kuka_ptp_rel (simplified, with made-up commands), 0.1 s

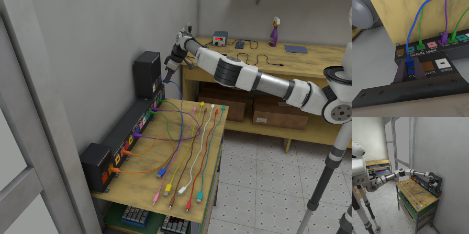R joints -6 103 98 62 -86 -77 -57, 915 -273 150, 39 0 -92, 0 100 0, 19. Torso joints 592. Base. Camera 525 847 721, 25 -79 -56, -96 -29 -2

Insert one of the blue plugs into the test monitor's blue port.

PTP_REL {A1 0.10, A2 -0.10, A3 -0.04, A4 -0.49, A5 0.01, A6 0.02, A7 0.38}
GRIP(0.0)
